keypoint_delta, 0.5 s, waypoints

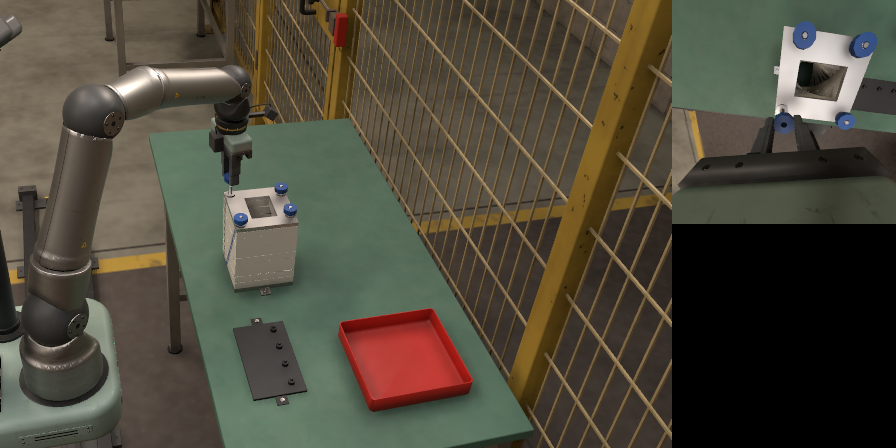R -131 1042 1495, 0 100 0, 50 0 -87, 27. Base. Camera 1281, 6 61 79, 100 -10 0

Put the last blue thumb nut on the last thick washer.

R499507503513500476488500525 B500500500
